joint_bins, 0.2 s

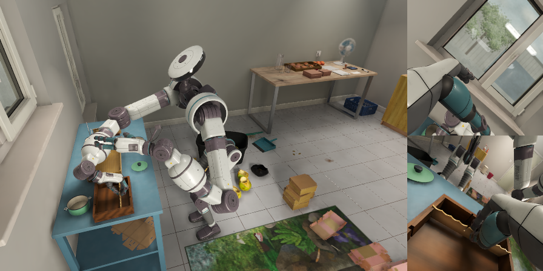R joints 106 -2 -94 60 -58 97 66, 627 212 58, -11 5 -99, -99 7 11, 0, tips 22 48 152, 31 66 155, 6 67 154. L joints 31 44 26 138 67 -46 78, 599 297 475, 47 -88 -10, -87 -44 -24, 119, tips 21 14 152, 30 -130 154, 6 -130 154. Torso joints 427. Base. Camera 577 1345 1078, -33 -79 -52, -92 38 1

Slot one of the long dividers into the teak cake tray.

127 128 127 126 127 128 127 0 128 128 128 128 128 128 128 128 128 128 128 128 128 128 128 128 255 128 128 128 128 128 128 128 128 128 128 128 128 128
